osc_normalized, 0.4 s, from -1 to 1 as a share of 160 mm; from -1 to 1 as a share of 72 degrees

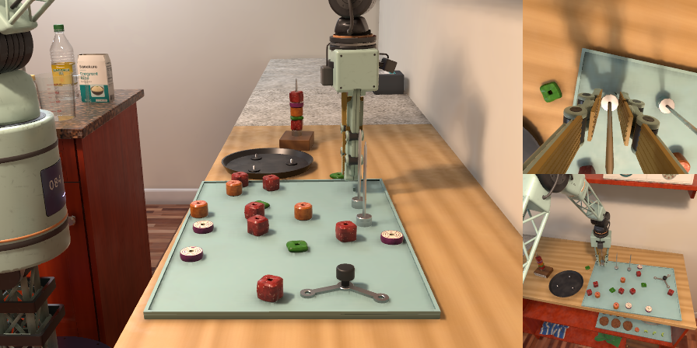R 846 -193 940, 0 0 -100, 8 -100 0, 27. Base. Camera 745 -1412 1308, -7 95 -30, 100 6 -3

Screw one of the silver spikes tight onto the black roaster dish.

[-0.297, 0.381, 0.031, -0.004, -0.001, 0.210, 1.00, 0.000, 0.000, 0.000]
